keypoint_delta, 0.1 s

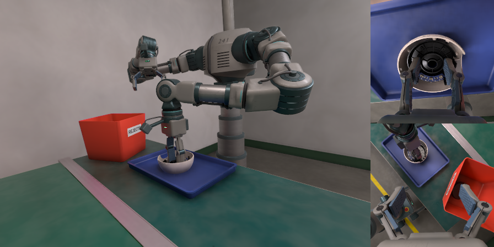R -140 4 760, 6 82 -56, -99 0 -10, 96. L -44 232 585, 1 100 0, -55 1 83, 44. Camera 264, -1 19 98, 100 6 0

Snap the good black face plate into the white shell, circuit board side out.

R500500499499500501499500501 L500512499505500492496500509
